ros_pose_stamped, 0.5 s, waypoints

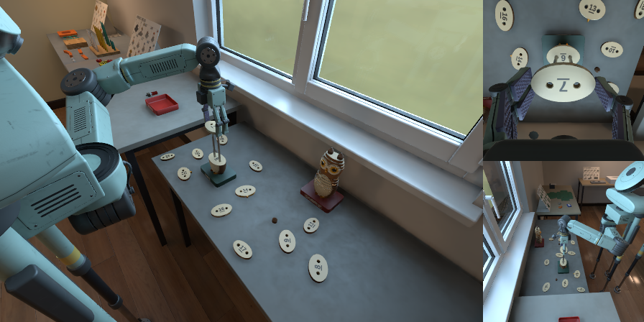R 647 117 236, 0 0 -100, 16 99 0, 84. Base. Camera 186 -438 697, 55 51 -66, 68 -73 1
pose: {position: {x: 0.6470, y: 0.1173, z: 0.2361}, orientation: {x: 0.081, y: 0.997, z: 0.000, w: 0.001}}
gripper: {position: 0.0842}
base: {forward: 0.0000, left: 0.0000, turn_left: 0.000}

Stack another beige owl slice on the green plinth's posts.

pose: {position: {x: 0.6520, y: 0.1163, z: 0.1562}, orientation: {x: 0.080, y: 0.988, z: 0.008, w: -0.129}}
gripper: {position: 0.0766}
base: {forward: 0.0000, left: 0.0003, turn_left: 0.000}
